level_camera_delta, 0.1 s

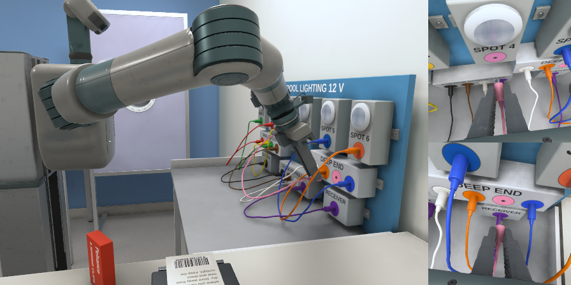R 280 236 790, 49 86 10, 20 0 -98, 14. L 240 143 986, 50 86 3, 20 -9 -98, 14. Base. Camera 388, 0 18 98, 100 0 0

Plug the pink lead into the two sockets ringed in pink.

R501502501500500500487 L501501500500500500486 B500500500
